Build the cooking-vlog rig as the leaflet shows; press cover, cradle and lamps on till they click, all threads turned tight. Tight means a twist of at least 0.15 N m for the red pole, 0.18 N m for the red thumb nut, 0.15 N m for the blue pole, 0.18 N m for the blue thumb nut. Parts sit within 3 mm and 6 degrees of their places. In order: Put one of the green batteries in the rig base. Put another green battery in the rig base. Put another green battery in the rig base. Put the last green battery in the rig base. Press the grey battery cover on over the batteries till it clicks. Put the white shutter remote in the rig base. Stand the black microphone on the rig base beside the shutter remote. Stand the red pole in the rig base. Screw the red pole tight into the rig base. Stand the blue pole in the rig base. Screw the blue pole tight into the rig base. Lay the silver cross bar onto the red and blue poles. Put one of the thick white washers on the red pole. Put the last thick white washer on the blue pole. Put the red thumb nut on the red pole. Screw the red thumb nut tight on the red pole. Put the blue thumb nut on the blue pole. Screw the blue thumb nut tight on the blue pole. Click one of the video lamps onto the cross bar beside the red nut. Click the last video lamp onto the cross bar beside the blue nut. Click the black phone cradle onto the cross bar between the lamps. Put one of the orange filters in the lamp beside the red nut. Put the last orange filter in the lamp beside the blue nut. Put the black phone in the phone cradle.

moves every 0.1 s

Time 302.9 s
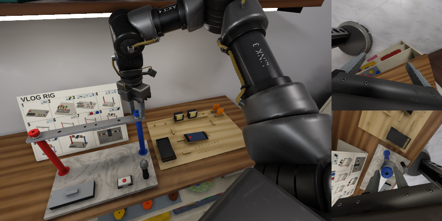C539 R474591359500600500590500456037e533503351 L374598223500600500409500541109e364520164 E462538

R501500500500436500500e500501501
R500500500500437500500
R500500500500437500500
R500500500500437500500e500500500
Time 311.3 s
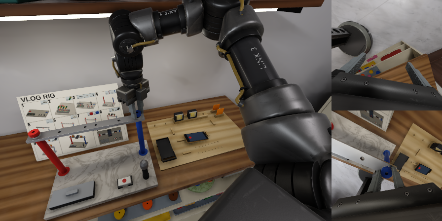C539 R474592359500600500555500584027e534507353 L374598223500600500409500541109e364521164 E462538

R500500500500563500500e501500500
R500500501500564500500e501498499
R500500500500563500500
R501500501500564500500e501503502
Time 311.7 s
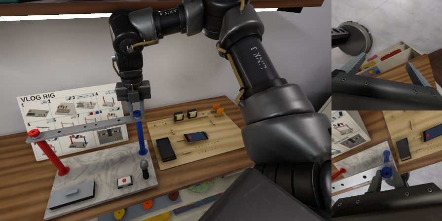C539 R474592359500600500600500506027e534507353 L374598223500600500409500541109e364520164 E462538

R501500501500564500500e501499500
R501500501500564500500
R501500500500563500500e500500500
R501500501500563500500e499498498
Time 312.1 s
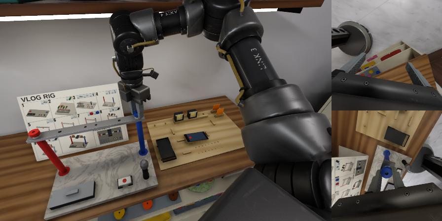C539 R474592359500600500571500429027e535508354 L374598223500600500409500541109e364520164 E462538

R501500500500563500500
R501500500500563500500e499501501
R501500500500564500500e499498499
R501500500500561499500
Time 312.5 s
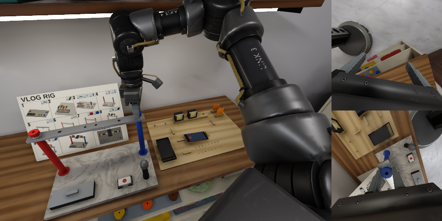C539 R474592359500600500495500400027e534508353 L374598223500600500409500541109e364520164 E462538

R501500500500554500500
R501500500500541500509e500504502
R501500500500512500500
R501500500500482500500
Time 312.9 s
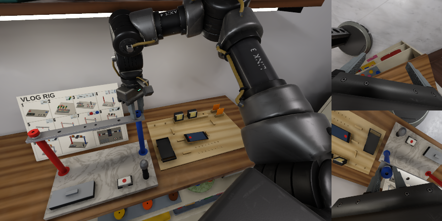C539 R474592359500600500445500416036e534508354 L374598223500600500409500541109e364520164 E462538

R500499500500457500500
R500499500500444500500e499491495
R500500500500438500500
R501500500500437500500
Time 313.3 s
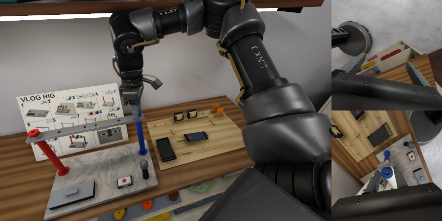C539 R474592360500600500497500400036e534506352 L374598223500600500409500541109e364520164 E462538

R500500499500437500500e498491494
R500500500500437500500
R500500500500436500500e499498498
R500500500500436500500
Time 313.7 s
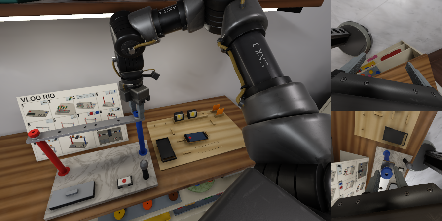C539 R474592360500600500579500438036e533503351 L374598223500600500409500541109e364521164 E462538

R500500500500436500500
R501500500500437500500e500500500
R500499500500437500500
R500500500500437500500e501502502
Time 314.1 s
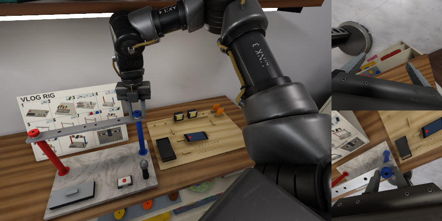C539 R474592359500600500598500518036e533503351 L374598223500600500409500541109e364520164 E462538

R500500500500437500500
R500500500500437500500
R500500500500437500500e501502501
R500499500500437501500
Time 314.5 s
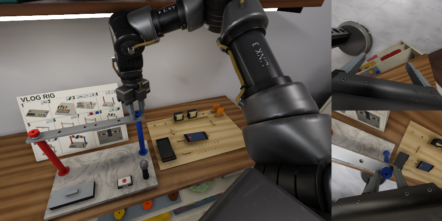C539 R474592359500600500553500585036e533503350 L374598223500600500409500541109e364520164 E462538

R501500500500437500500
R501499501500436500500e500500500
R500500499500437500500
R500500499500437500500
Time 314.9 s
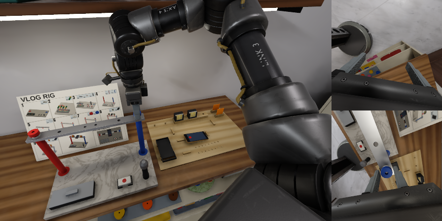C539 R474592359500600500484500599036e533503351 L374598223500600500409500541109e364520164 E462538

R500500500500436500500e500501501
R500500500500438500500
R500501500499445500500
R500500501500457500500
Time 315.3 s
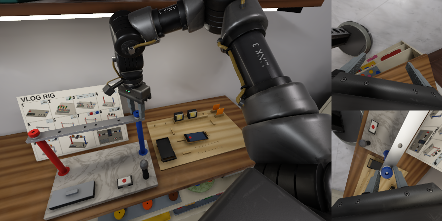C539 R474592359500600500412500548036e533503350 L374598223500600500409500541109e364520164 E462538

R500499500500474500500
R500499500500489500500
hold
hold
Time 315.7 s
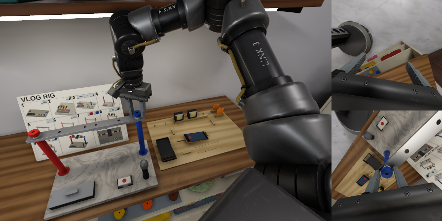C539 R474592360500600500404500526036e533502350 L374598223500600500409500541109e364520164 E462538

hold
R500500500500514500489
R500500499500530500500
R501500500500547500500
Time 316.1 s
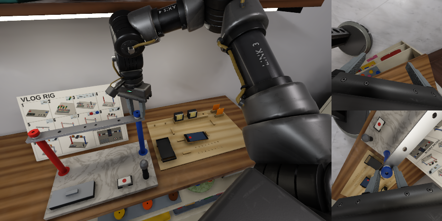C539 R474592360500600500410500543032e533503351 L374598223500600500409500541109e364520164 E462538

R501500500500556500500
R501500500500561500500e502507505
R501500500500562500500
R501500500500563500496
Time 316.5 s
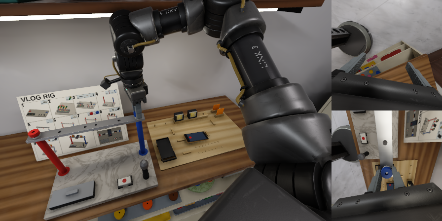C539 R474592359500600500464500593028e534506353 L374598223500600500409500541109e364520164 E462538

R501500500500564500500
R501500500500564500500e500500500
R500500500500562500500
R500500499500563499500e499499499
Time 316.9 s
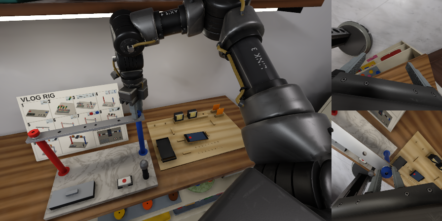C539 R474592359500600500544500590028e534508353 L374598223500600500409500541109e364520164 E462538

R500500500500563500500e499498498
R500500500500563500500
R500500500500564500500e500501501
R500500500500564500500e500500501
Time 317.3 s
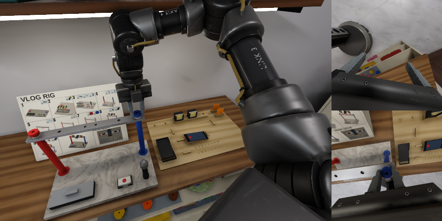C539 R474592359500600500592500538027e534508354 L374598223500600500409500541109e364520164 E462538

R500500500500564500500e499497498
R500500500500563500500
R500500500500562500500e499500500
R501500501500563500500e499498499
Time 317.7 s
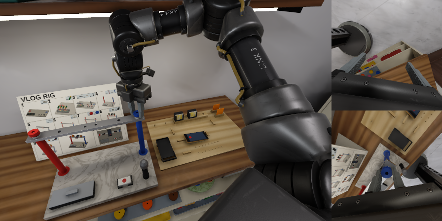C539 R474592359500600500586500448027e534508354 L374598223500600500409500541109e364520164 E462538

R501500500500564500500
R501500500500563500500e500500500
R501500500500564500500e500499499
R501500500500563500500
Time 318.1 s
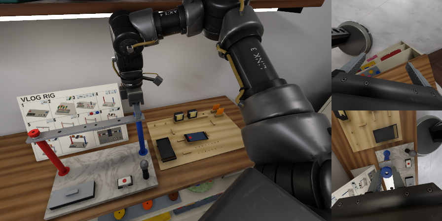C539 R474592359500600500519500402027e534507353 L374598223500600500409500541109e364520164 E462538

R501500500500561500500e500500500
R501500500500555500500e500497499
R501500500500541500510
R501500500500512500509
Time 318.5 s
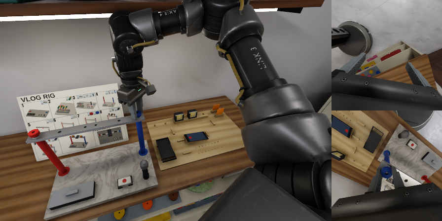C539 R474592359500600500450500413027e534507353 L374598223500600500409500541109e364521164 E462538

R501500500500482500500e500497498
R501500500500457500500
R500500499500443500500e499491494
R500500499500438500500
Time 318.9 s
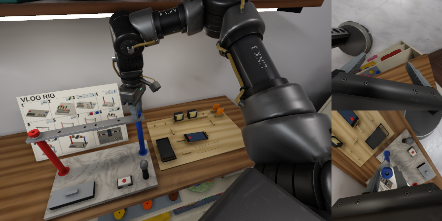C539 R474592359500600500490500401036e534506352 L374598223500600500409500541109e364521164 E462538

R500500500500437500500
R500500500500437500500
R500499500500437500500e499498499
R500499500500437500500
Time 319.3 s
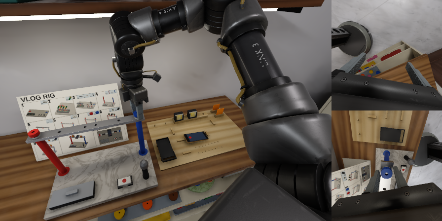C539 R474592359500600500567500426036e533503351 L374598223500600500409500541109e364520164 E462538

R500500500500437500500e501503502
R500500500500438500500
R500500500500437500500
R500500500500437500500e500500500
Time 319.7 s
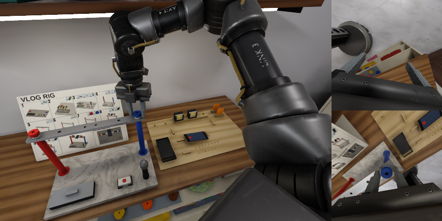C539 R474592359500600500599500489036e533503351 L374598223500600500409500541109e364520164 E462538

R501500500500437500500
R500500500500437500500e501502502
R500500501500437500500
R500500500500437500500
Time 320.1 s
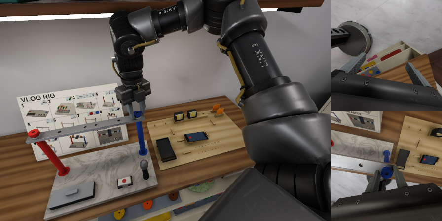C539 R474592359500600500567500574036e533504351 L374598223500600500409500541109e364521164 E462538

R500500500500437500500e501500500
R500499499500437500500
R500500500500437500500
R501500500500436500500e501502501
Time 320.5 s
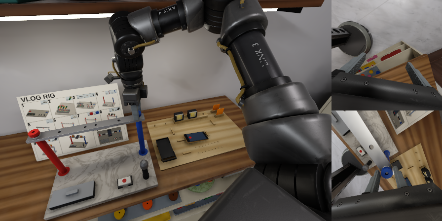C539 R474592359500600500491500600036e533503350 L374598223500600500409500541109e364521164 E462538

R500500500500437500500
R501500500499437500500
R500499501500439500500e500501501
R500500500500445500500
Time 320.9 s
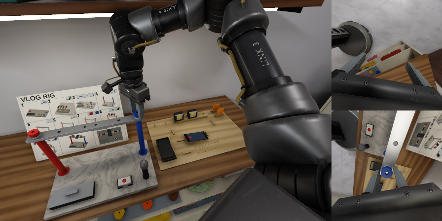C539 R474592359500600500420500561036e533503350 L374598223500600500409500541109e364520164 E462538

R500501500500459500489
R500500500500488500500
R500499499500518500500
R500499499500543500500
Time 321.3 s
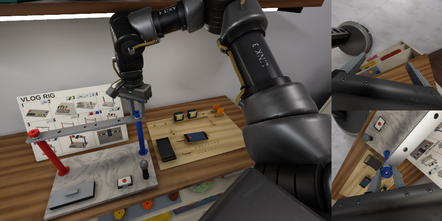C539 R474592359500600500408500540029e533504351 L374598223500600500409500541109e364520164 E462538

R500500499500557500500
R500500499500563500495
R500500500500564500500
R500500500500563500500e501507504
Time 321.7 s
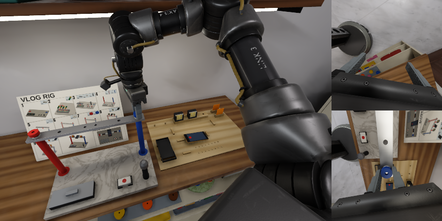C539 R474592359500600500462500592029e534507353 L374598223500600500409500541109e364520164 E462538

R500500500500563500500e501499500
R500500500500563500500
R500500500500563500500e501501501
R500500500500564500500e501498499
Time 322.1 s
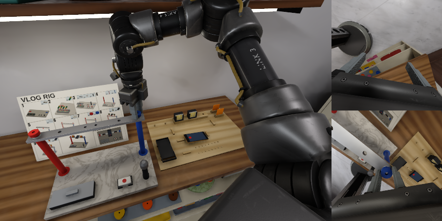C539 R474592359500600500542500591029e534508354 L374598223500600500409500541109e364521164 E462538

R500500500500564500500
R500500500500563500500e501501501
R500500500500564500500e501498499
R500500500500564500500
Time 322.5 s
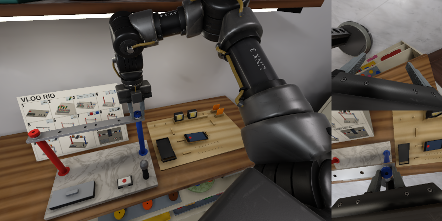C539 R474593359500600500596500529029e534508354 L374598223500600500409500541109e364521164 E462538

R501500500500564500500e501501500
R501500501500563500500e501499499
R501500501500560500500
R501499500500548500500e499500500
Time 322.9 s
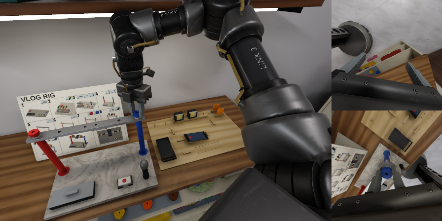C539 R474592359500600500587500450028e534508353 L374598223500600500409500541109e364520164 E462538

R500500500500498500500
hold
hold
hold
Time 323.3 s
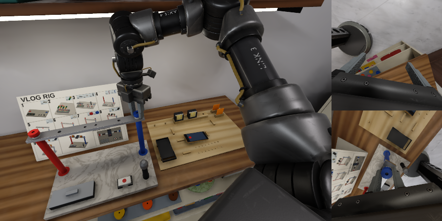C539 R474592359500600500587500451027e534507353 L374598223500600500409500541109e364520164 E462538

hold
R500500500500506500505
R500501500500511500500
R500501500500511500500
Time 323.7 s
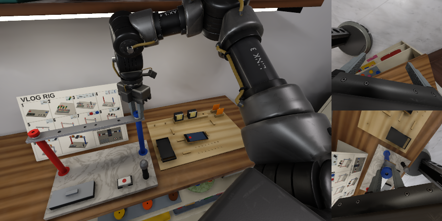C539 R474592359500600500583500445027e534508353 L374598223500600500409500541109e364520164 E462538

hold
hold
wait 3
R500501500500502500510
R500501500500502500507
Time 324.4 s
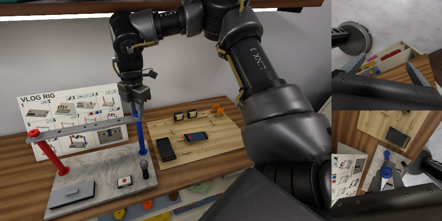C539 R474592359500600500582500443027e534508354 L374598223500600500409500541109e364520164 E462538

hold
R500500500
hold
hold
hold
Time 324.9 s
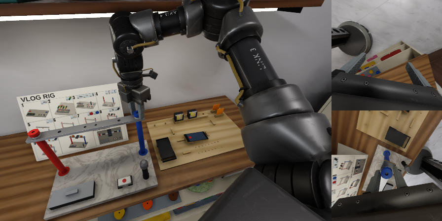C539 R474593359500600500581500442034e534508354 L374598223500600500409500541109e364520164 E462538

hold
R500500500500485500500
R500500500500470500500
R500500499500462500500
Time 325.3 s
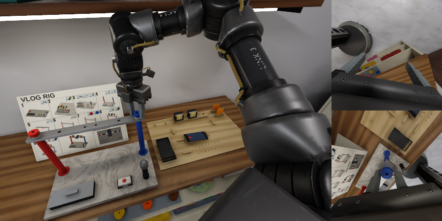C539 R474593359500600500590500457034e534508353 L374598223500600500409500541109e364520164 E462538

R500500497500466500500
R498498486500477500500
R499496477
R508491475501496501500e510489495
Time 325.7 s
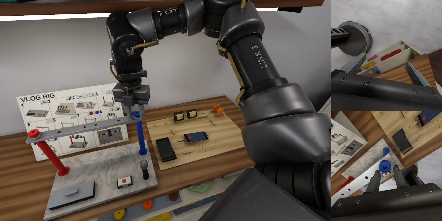C539 R474592354500600500599500488034e534506352 L374598223500600500409500541109e364520164 E462538

R521487482502496501500
R537481494503494501500
R549481505504492500532
R554487518505491500500
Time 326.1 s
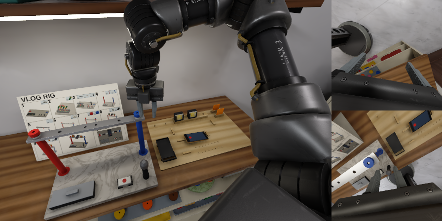C539 R488585352499600505600502497034e546501351 L374598223500600500409500541109e364521164 E462538

R552499527505491500500
R542514536504493500500e542515505
R533525541503495500500e531521508
R525532544503496500500e521524510
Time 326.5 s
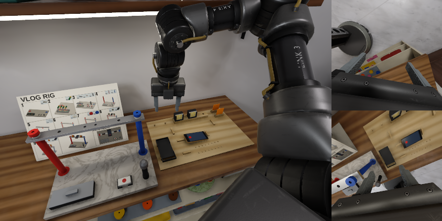C539 R503591366497600509600502506066e563506353 L374598223500600500409500541109e364520164 E462538

R522535544503497500500e517526512
R522537545503497500500e515528512
R522537545503497501500e513527510
R521536545503496501500e513531510
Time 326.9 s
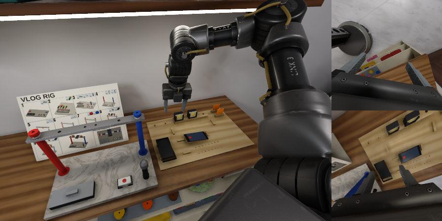C539 R511604383496599512599503511066e569516357 L374598223500600500409500541109e364520164 E462538

R521536545503496501500e512533510
R519537545503496500500e509536511
R516538546503496500500e503536511
R511539547505493500500e498537511
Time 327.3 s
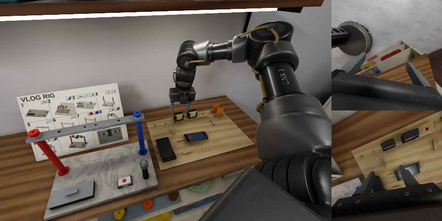C539 R518617398495599515599503516066e572529361 L374598223500600500409500541109e364520164 E462538

R507538546506489500500e495536510
R504532539506489499500e493531508
R501525530505491499500
R499515518503495500500
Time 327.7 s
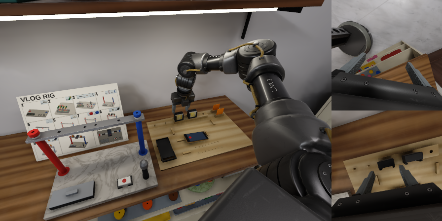C539 R520630414494598521596500530066e570541364 L374598223500600500409500541109e364520164 E462538

hold
hold
hold
hold
hold
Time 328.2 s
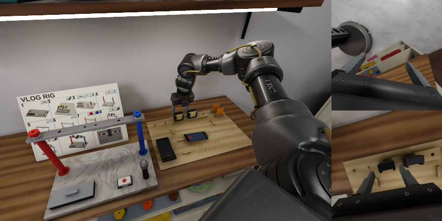C539 R520631415493598521595500530066e569542365 L374598223500600500409500541109e364520164 E462538

hold
R499500500
hold
R499500500
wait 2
R499509502
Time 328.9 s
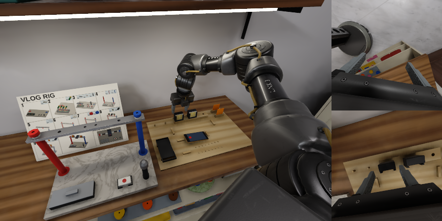C539 R519631415493598521595500530066e569542365 L374598223500600500409500541109e364520164 E462538

R499519504
R499528506
R498529507
R499524505
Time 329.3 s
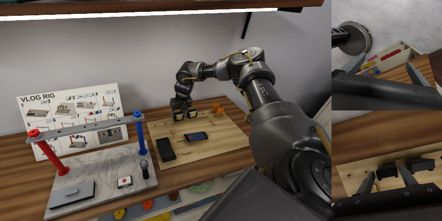C539 R519641417493598521595500530066e566547366 L374598223500600500409500541109e364520164 E462538

R499515503
R499507501
hold
hold
